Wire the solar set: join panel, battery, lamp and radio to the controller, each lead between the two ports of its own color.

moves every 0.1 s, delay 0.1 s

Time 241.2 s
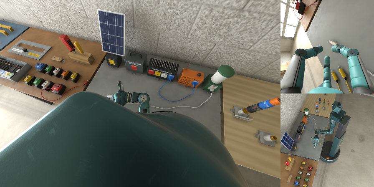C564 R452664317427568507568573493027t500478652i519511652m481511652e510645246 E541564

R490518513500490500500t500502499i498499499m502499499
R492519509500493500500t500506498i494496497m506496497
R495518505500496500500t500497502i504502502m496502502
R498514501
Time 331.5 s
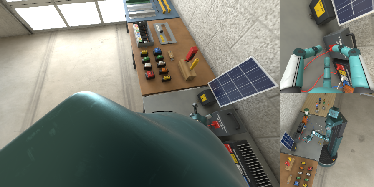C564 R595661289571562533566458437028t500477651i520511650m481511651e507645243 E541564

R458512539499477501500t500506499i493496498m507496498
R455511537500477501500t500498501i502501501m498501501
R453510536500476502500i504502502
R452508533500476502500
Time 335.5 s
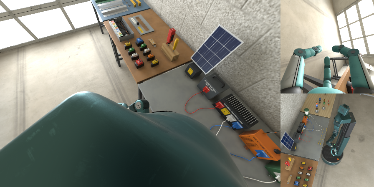C564 R455668307422545543522455587032t500475652i521512652m479512652e511644233 E541564

B431505427
R500501501 B434505430
B440504437
B446503445
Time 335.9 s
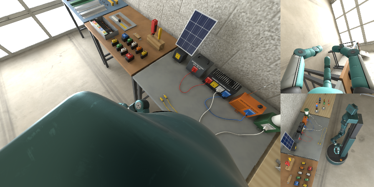C564 R455668307422545543522455587032t500475652i521512652m479512652e511644233 E541564

B455502454
B464502463
B475501474
B486501487
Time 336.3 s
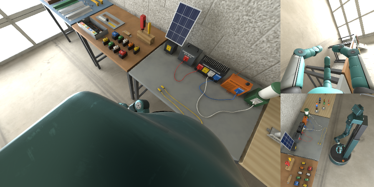C564 R455668307422546543522455587032t500475652i521512652m479512652e512644233 E541564

R500500501 B498501494
B510501491
B521500481
R502500502 B531500468
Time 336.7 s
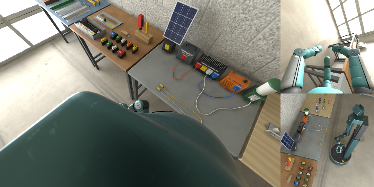C564 R455668307422546543522455587032t500475652i521512652m479512652e511644232 E541564

B541499458
R502500502 B550498451
B558497444
B563497440
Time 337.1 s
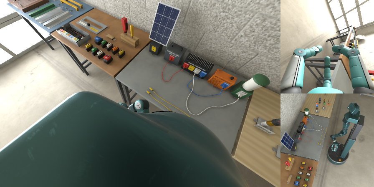C564 R455668307422546543522455587032t500475652i521512652m479512652e512644233 E541564

R502500501 B568496437
B571495434
B573495433
B571495436
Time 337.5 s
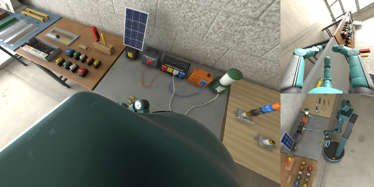C564 R455668307422546543522455587032t500475652i521512652m479512652e511644232 E541564

B570495438
B566496441
B560496448
B553497454
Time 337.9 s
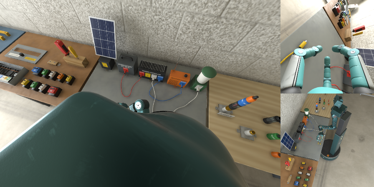C564 R455668306422546543522456587032t500475652i521512652m479512652e509644230 E541564

B545497462
B535498471
B525499480
R498500498 B514499490
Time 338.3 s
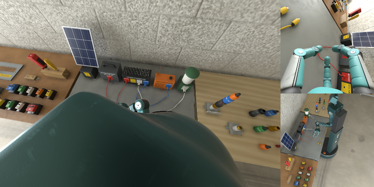C564 R454668306422545543522456587032t500475652i521512652m479512652e510644232 E541564

hold
R498500498
hold
hold
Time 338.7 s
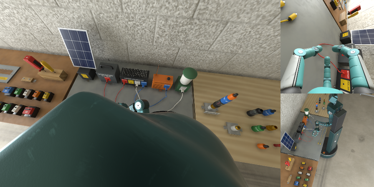C564 R455668307422546543522455587032t500475652i521512652m479512652e511644233 E541564

hold
R496503493500496501500 B500500500
R489505483500492501500
R483508472501489502500
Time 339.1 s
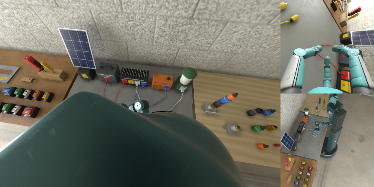C564 R452669303419545539518456588032t500475652i521512652m479512652e511644231 E541564

R480509467501487502500
R481510467501486502500
R483509471501487502500
R486508477500489502500
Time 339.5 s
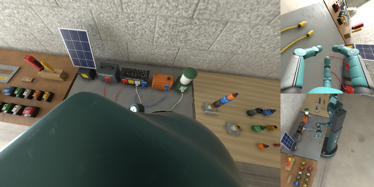C564 R445673290413542524503454589032t500475652i521512652m479512652e514644229 E541564

R489505483500492502500
R494502491
hold
hold
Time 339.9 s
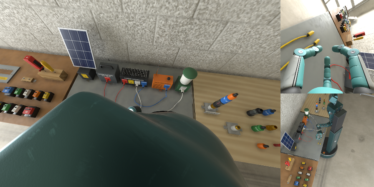C564 R442674285410541518497454589032t500475652i521512652m479512652e515644228 E541564

R500500500
R499500500t500502500i498499500m501499500
R495502497500500498500t500505500i497498500m503498500
R491504495499500495500
R487507492499500494500t500504500i496498500m503498500
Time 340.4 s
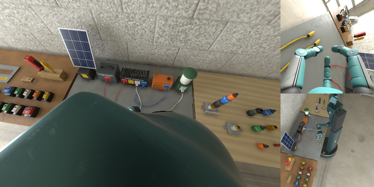C564 R439675284412545518495455589025t500480652i519511652m481511652e516644229 E541564

R484510491499501493500t500502499i498499499m502499499
R484515492498501493500t500505498i493496497m506496497
R486518494498501494500t500499500i500500501m499500500
R490519496t500502499i497498499m503498499
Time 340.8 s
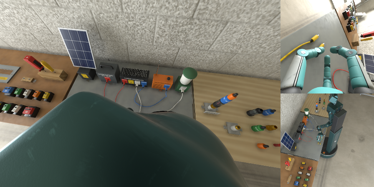C564 R434681281416552518493457590017t500483651i514508651m485509650e518644232 E541564

R494517498t500505498i494496497m506496498
R498513499500500499500t500508497i490494495m510494496
R500510500t500498502i502501502m497502502
R500506500t500499503i503501504m498501504
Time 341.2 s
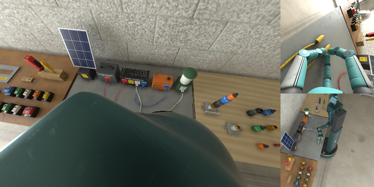C564 R432687280417553518493458590006t500487650i509505649m490506649e518644233 E541564

Ri502501504
R500501500t500503501i498499501m502499501
R500502500t500501500i499499500
R500502500t500505498i494497497m506497497
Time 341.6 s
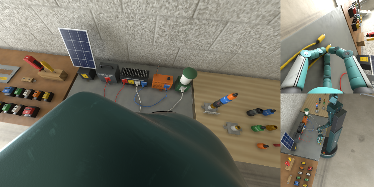C564 R432688281417553518493458590008t500488652i511506652m489506652e518644233 E541564

R500502500t500505498i494496497m506496497
Rt500505498i494496497m507496497
Rt500503499i498499499m505497498
Rt500504498i497498498m506496497
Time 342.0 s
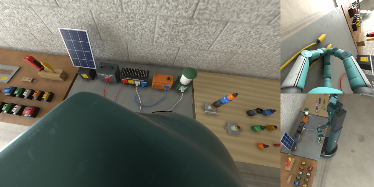C564 R432688281417553518493458590002t500489652i506503650m491505652e518644233 E541564

Rt500506498i496498498m507496496
R500500500t500507497i495497497m509495495
R500497500t500508496i494496496m510494494
R500494500t500507497i495497497m509495495
R500491500t500504498i498499499m506497497
R500488500t500503499i500500501m505497498
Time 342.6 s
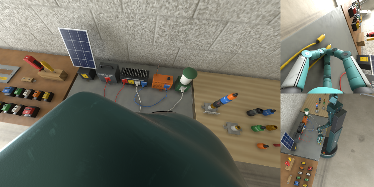C564 R432686280417553518493458590001t500490652i505503649m491505652e518644233 E541564

R500485500
R500487500i499499499
R500493500t500504498i498499499
hold
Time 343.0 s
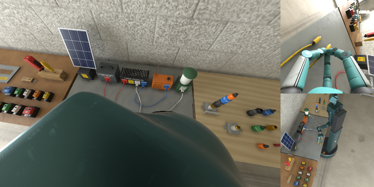C564 R432681280417553518492458590002t500489652i505503650m491505652e518644233 E541564

hold
R501496509501502502500
R504492519501505503500
R508488529502509504500
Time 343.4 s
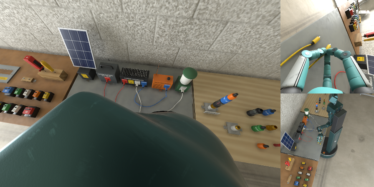C564 R433680283417552520495457590002t500489652i505503650m491505652e517644233 E541564

R511486535502513504500
R516485539503518504500
R520485542503522504500
R525486540502525503500t500505498i498499499m506496497
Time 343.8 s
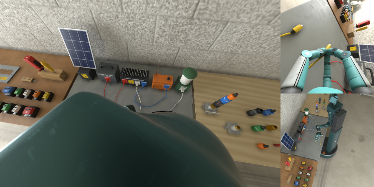C564 R438674298420546538515454588002t500489652i505503650m491505652e516644232 E541564

R527488537501527502500m505497497
R528492532501528501500i497498498m507496496
R529494528501528501500t500507497i496498498m508495496
R529496525500528500500i495497497m509495495
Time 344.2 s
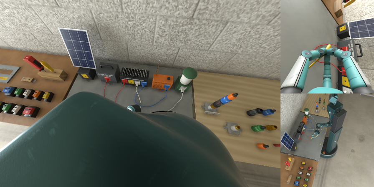C564 R449670313439544566548454575001t500490652i505503650m491505652e516643226 E541564

R529498523499529500500t500508496i494496496m511494494
R528500521499528499500t500509495i493496495m512493493
R529502520498528499500t500510495i492495495
R528503522498528500500
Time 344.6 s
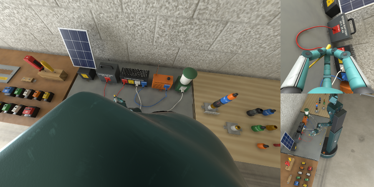C564 R462670323469545584573455552000t500490652i504502649m491505652e518642224 E541564

R527505524498528500500
R526507527498527500500
R524509528498524500500
R519511528499518501500
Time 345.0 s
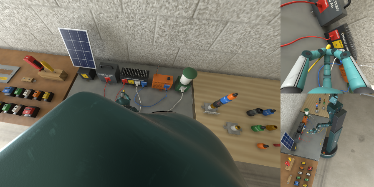C564 R474672334502548588587456522000t500490652i504502650m491505652e517644229 E541564

R514512526499512501500
R509510521499507500500t500508496i495497497m510494494
R505507515t500507497i496498498m509495495
R502504508t500504498i499500500m505497497
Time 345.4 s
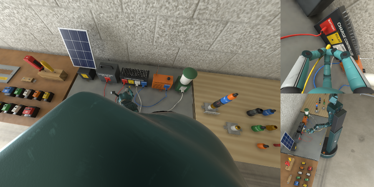C564 R480676344516549586590456508000t500490652i504502650m491505652e513645236 E541564

R500502503500500500500
hold
hold
hold
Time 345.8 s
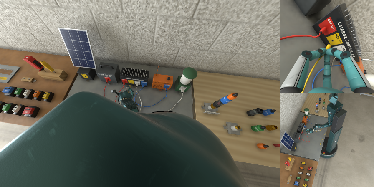C564 R480677345516549586590456508001t500489652i505503650m491505652e513645237 E541564

R500499503500501500500
R500499505501502500500
R500499508
R501500508501501500500
R501499508500501500500
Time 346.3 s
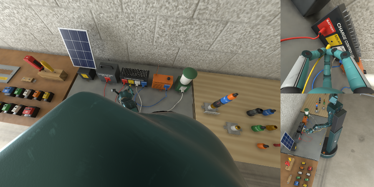C564 R480677347517548586590456506001t500489652i505503650m491505652e512645239 E541564

R501499507500501500500
R501499505
R501500504
R500500503
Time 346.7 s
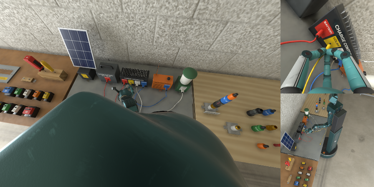C564 R481677350518548586590456505001t500489652i505503650m491505652e511645241 E541564

R501500503
R501501502
hold
Rt500504498m505497497
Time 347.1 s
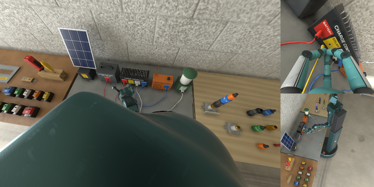C564 R481677351518548586590456505000t500491652i505503651m492505652e511645241 E541564

R501501500t500501501i501501502m500500501
Rt500504501i499499502m503499501
R501501500
R500499501t500505499m505497500
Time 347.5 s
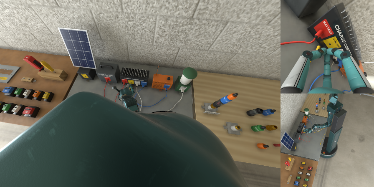C564 R481677351518548586590456505001t500491654i506504653m492505653e511645241 E541564

Rt500507497i494496497m507496497
Rm507496496
Rm506497496
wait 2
Rt500507497
Rt500506497
R500500499500499500500t500505497i495497497
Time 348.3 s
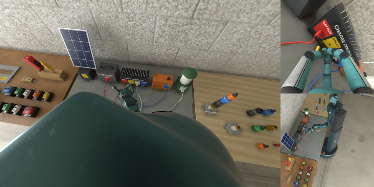C564 R481677351518548586590456505000t500492654i506504653m493504653e511645241 E541564

R501499494499497500500t500500498i500500498m501499498
R502497489498494500500t500492499i507504499m494503499
R503496484498491500500t500489499i511506500m491505499
R505496483498489500500
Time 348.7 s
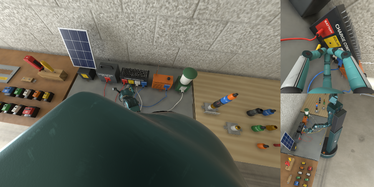C564 R481676347512550586589457513010t500485653i511507652m489507652e512645238 E541564

R506497484497489500500
R506497487497491500500t500499500i502501500
R505498490498493500500
R503499493499495500500
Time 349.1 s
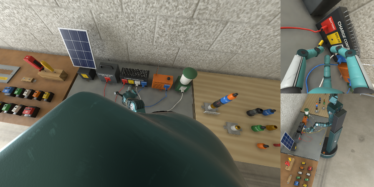C564 R483675342500553585587457526021t500481652i517510653m484509652e512644233 E541564

R502499496500497500500
hold
hold
hold
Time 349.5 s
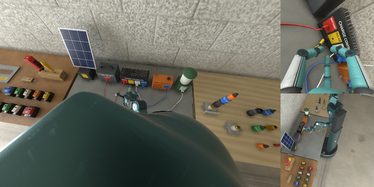C564 R484675341498553585586457529021t500481652i517510653m484509652e512644232 E541564

R499503505500499500500
R497506510500498500500
R496509514500497500500
R496512516500496500500
R496515516500496500500
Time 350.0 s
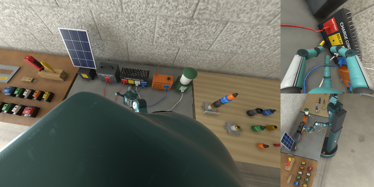C564 R482678346494553585585457532021t500481652i517510653m484509652e511645237 E541564

R496517515500497500500
R497516511500498500500
R499515507
R500513504
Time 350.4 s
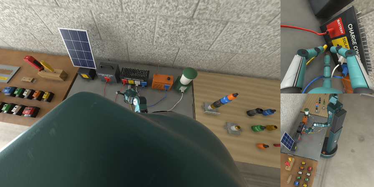C564 R481684350492553585583457535021t500481652i517510653m484509652e510645242 E541564

R500510502t500503500i497498500m502499500
R500506500t500505500i495497500m504498500
Rt500505500
R500502499t500505500i495497500m504498500
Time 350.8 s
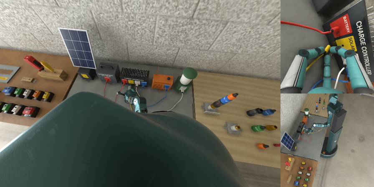C564 R481687351492552585583457535014t500485652i513508653m486508652e510645243 E541564

R500502500m504498500
R500502500t500503498i495497497m504498498
R500502500t500504498i494496496m505497497
Rt500504498
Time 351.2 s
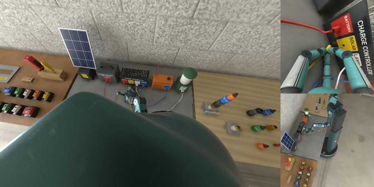C564 R481688351492553585583457535005t500489652i508505651m490506652e510645243 E541564

Rt500504499i496498499m505497498
Rt500505498i496498498m506496497
Rt500506497i495497497m507496496
R499500500t500507497i494497497m509495496
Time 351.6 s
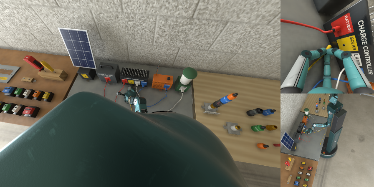C564 R481688351492553585583457535001t500490652i505503650m491505651e510645243 E541564

R499498499t500508496i493496496m510494494
R499495497t500507497i495497497m508495495
R499492495t500506497i496498498m507496496
R499491493500501500500t500504498i498499499m505497497
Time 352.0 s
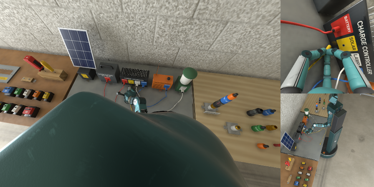C564 R481687350492553585583457535001t500490652i505503650m491505651e510645242 E541564

R499491493500504500500t500503499i499500500m504498498
R498490493501508500500
R498489494502510500500
R498489494502511500500t500504498m505497498
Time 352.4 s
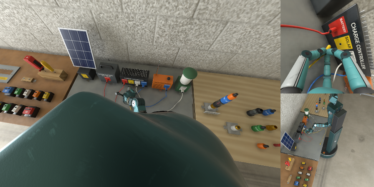C564 R480683347498552585586457528002t500489652i505503650m490506652e511645238 E541564

R498489495502511500500
R498491496502510500500
R499492498502508500500
R500494499501506500500
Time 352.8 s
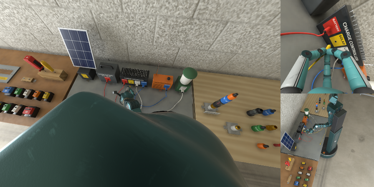C564 R480679345511550586589456514002t500489652i505503650m491505652e513645236 E541564

R500495499501505500500
R499496500
hold
hold
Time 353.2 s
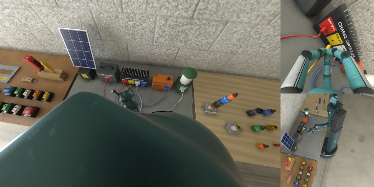C564 R480677345516549586590456509002t500489652i505503650m491505652e513645237 E541564

R500501500500501500500
hold
R500500499
hold
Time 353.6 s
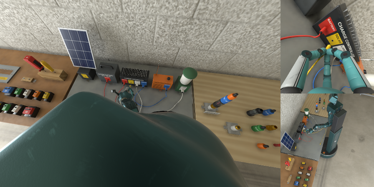C564 R480677345516549586590456508002t500489652i505503650m491505652e513645237 E541564

R500500501
R501500505
R501499507500499500500
R501499508
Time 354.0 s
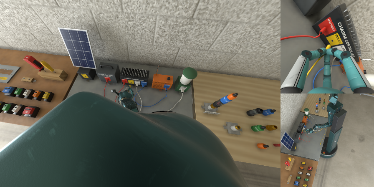C564 R480677346516549586590456508002t500489652i505503650m491505652e512645238 E541564

R501499508
R501499508
R501500506
R501500504
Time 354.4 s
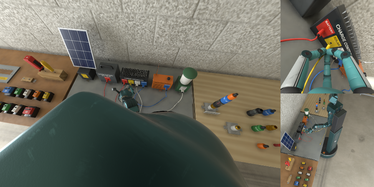C564 R481676349516549586589456509002t500489652i505503650m491505652e511645240 E541564

R500500503
R500500503
hold
R501500502
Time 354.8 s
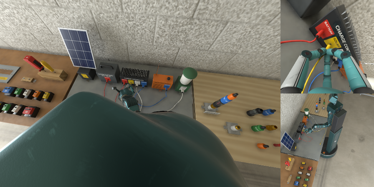C564 R481677351516549586590456509002t500489652i505503650m491505652e511645241 E541564

hold
R501501501
R501501500
R501501500
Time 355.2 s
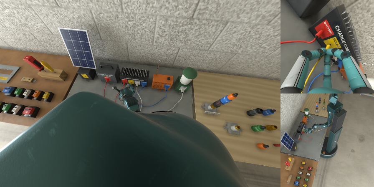C564 R481677351516549586589456509002t500489652i505503650m491505652e511645241 E541564

hold
R500500500
hold
R500499501
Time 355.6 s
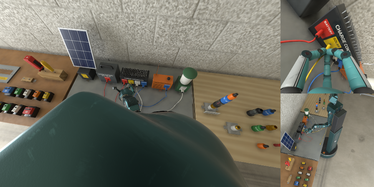C564 R481677351516549586589456509001t500490652i505503650m491505652e511645241 E541564

hold
hold
hold
R500500501
R500499502
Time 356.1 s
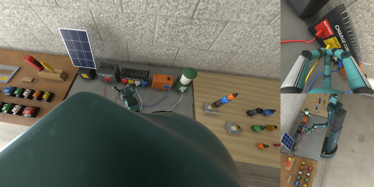C564 R481677351516549586590456509001t500490652i505503650m491505652e511645241 E541564

hold
R500500502t500505498i497498498m505497497
R500500503i496498498m507496497
Rt500506497i495497497m508495496
